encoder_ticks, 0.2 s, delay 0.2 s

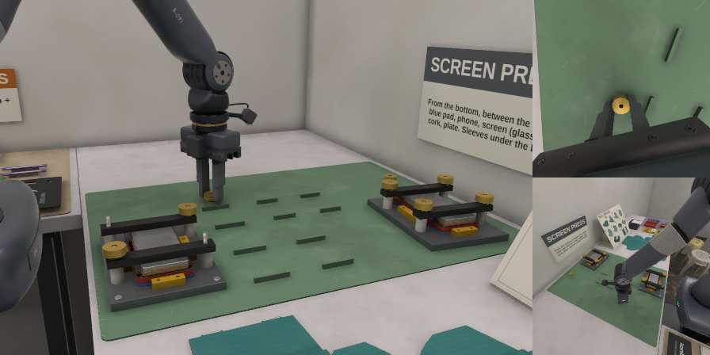R joints -24 48 93 0 39 -6, 463 178 18, 0 0 -100, 49 -87 0, 26. Torso joints 523. Base. Camera 236 -635 320, 37 88 -31, 92 -38 1
1779,2597,3102,2051,2495,1981,26,523,0,0,2048

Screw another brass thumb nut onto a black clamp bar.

1852,2495,3186,2053,2509,1617,23,523,0,0,2048
